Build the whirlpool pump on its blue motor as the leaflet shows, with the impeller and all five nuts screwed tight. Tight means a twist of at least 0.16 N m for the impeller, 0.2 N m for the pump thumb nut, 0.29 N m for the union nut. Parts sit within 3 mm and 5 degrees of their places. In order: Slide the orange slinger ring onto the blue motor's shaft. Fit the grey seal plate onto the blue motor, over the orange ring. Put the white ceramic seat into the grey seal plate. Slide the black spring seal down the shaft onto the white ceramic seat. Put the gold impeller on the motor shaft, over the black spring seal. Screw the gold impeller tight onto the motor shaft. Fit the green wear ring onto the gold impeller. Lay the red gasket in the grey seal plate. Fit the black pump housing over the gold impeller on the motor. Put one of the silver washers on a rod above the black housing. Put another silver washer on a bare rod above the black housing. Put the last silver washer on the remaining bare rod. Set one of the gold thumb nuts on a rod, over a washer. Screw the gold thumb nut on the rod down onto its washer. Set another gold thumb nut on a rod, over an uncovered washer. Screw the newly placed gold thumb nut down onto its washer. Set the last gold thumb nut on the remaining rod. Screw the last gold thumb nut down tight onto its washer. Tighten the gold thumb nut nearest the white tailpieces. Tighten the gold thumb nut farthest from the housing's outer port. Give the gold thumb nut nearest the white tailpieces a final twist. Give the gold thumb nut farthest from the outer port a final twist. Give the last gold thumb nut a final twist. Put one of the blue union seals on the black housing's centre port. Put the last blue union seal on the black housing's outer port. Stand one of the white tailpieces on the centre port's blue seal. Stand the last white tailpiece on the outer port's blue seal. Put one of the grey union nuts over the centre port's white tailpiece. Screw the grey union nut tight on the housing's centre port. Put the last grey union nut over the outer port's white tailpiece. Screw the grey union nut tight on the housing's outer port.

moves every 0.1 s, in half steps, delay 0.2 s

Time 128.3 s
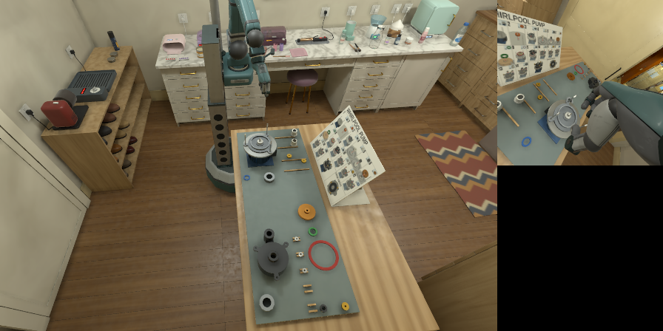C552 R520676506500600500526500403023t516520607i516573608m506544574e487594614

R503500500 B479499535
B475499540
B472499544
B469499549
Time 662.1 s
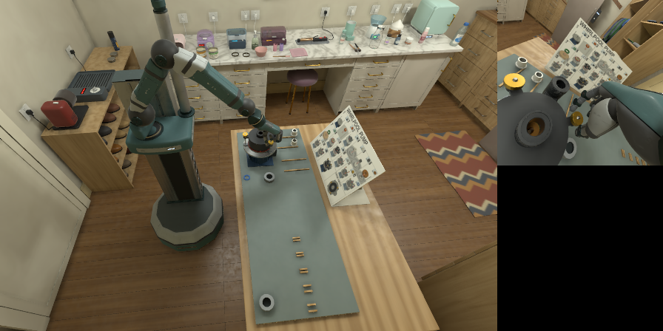C552 R528712459500600500599500489006t499532624i531562626m506545571e427608467

Rt512508499i495490497
hold
Ri495490497
Ri495490496
hold
Ri496491496
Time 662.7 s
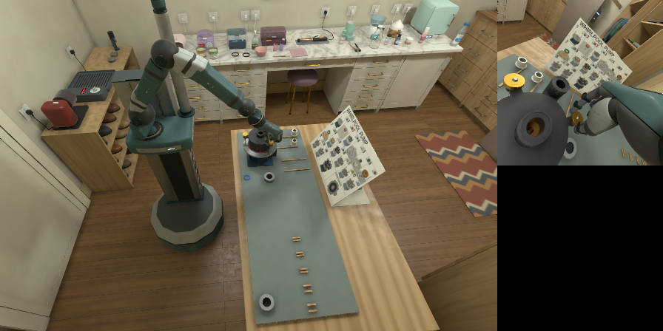C552 R528712459500600500599500489002t503535624i528559626m506545571e427608467

Rt512509499
hold
hold
Rt507508498i498492497
Rt501501500i501500500
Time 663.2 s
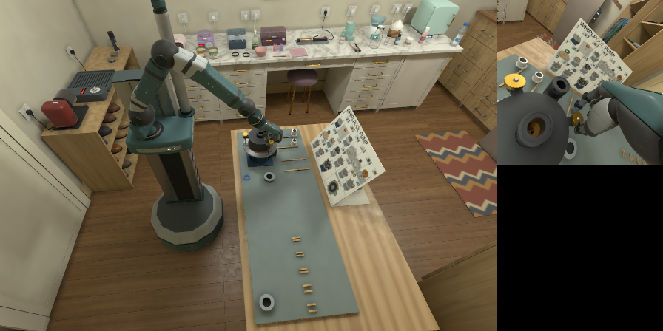C552 R528712460500600500599500489003t502535624i526560626m506545571e427608467

Rt498496500i504504500
Rt501495500i502505500
Rt505493500i496507500
Rt510493500i490506500
Rt513495500i488505500
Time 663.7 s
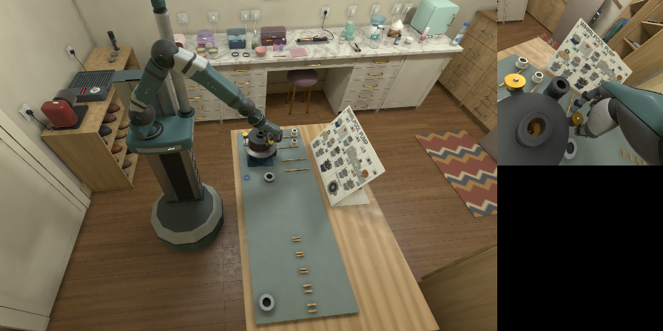C552 R528712460500600500599500489007t501532624i529563626m506545571e427608467

Rt499501500i501499500
Rt502500500i499500500m500499502
Rt504499501i497500500m500499503
Ri495501500
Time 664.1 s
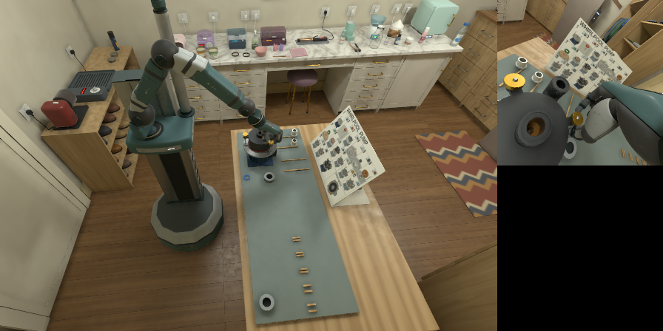C552 R528712459500600500599500489016t511526624i519569626m506545571e427608467

Rt504497500i497502500
Ri498502500m500500501
Rt502497500
R499498499t500499500
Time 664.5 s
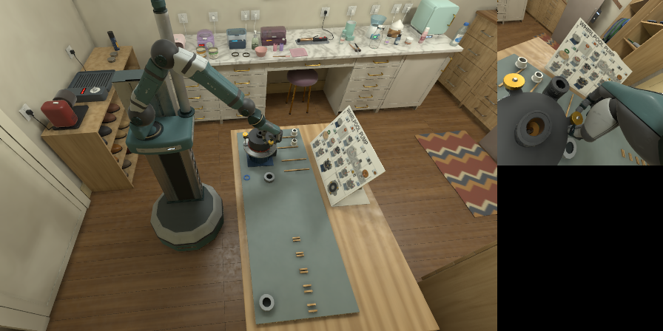C552 R528712459500600500599500489016t515525625i516569626m506544574e427608467

Rt500499500
hold
hold
Rt500505500i500494500
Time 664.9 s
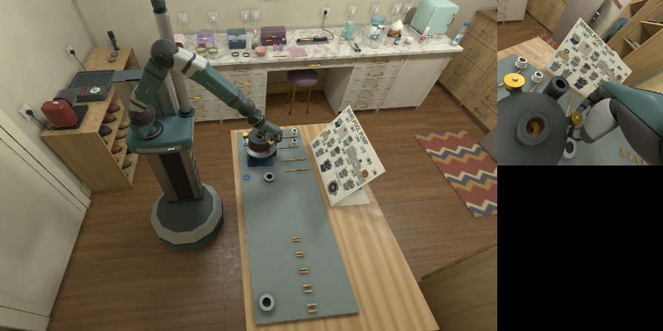C552 R528712459500600500599500489019t515523624i515570626m506544574e427608467

Ri500493500
Ri500493500
Rt500504500i500498499
Rt499504500
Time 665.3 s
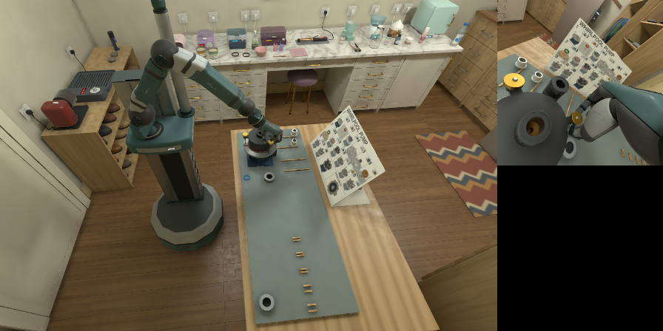C552 R528712459500600500599500489014t515526624i515567626m506544574e427608467

Rt500501500i501494499
Rt500505499i501488498m500500498
Rt501510497i503484496m500500497
Rt501512496i503483495m500500497
Rm500500497
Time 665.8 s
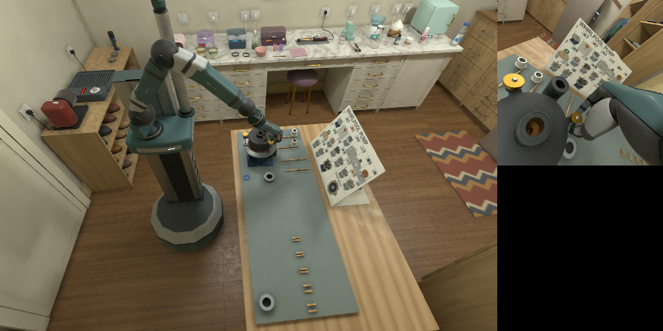C552 R528712459500600500599500489011t515529625i515565626m506544573e427608467

Rm500500497
Rm500500497
Rm500500497
hold
Rm500500497
hold
Rm500500497
hold
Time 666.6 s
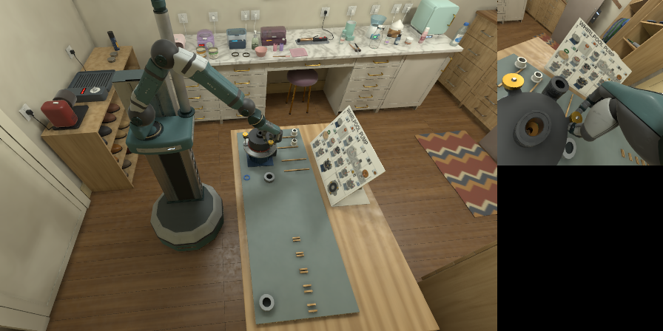C552 R528712459500600500599500488010t516529624i516564626m507544566e427608467

hold
Rm500501498
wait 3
Rt501508498i501492498m500500501
Rt500497500i500503500m500500502
Rt498495500i501505500m500499503
R499500501t493497500i506503500m500499503
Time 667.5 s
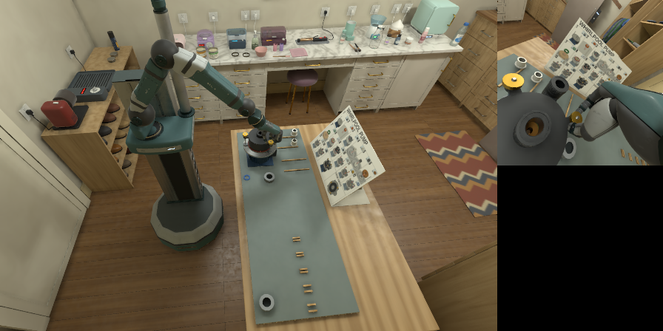C552 R528712459500600500599500488011t516529624i515565626m507545563e427608467

Rt488501500i512498500m500500503
Rt486506500i514494500
Rt490508500i510492500m500500502
Rt498509500i503491499
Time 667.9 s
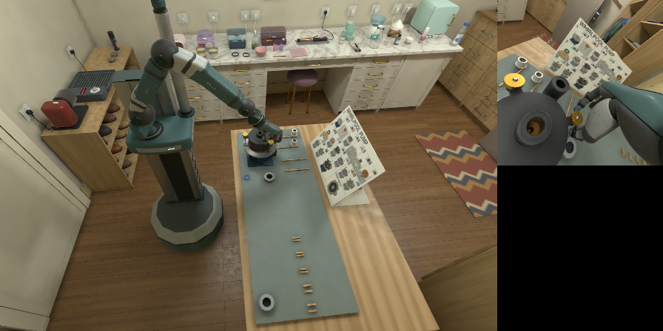C552 R528712459500600500599500489014t507527624i524567626m507544567e427608467

Rt506512499i495488497
Rt510514498i492486496m500500501
Rt512508499i494490497
Rt512508499i494490497
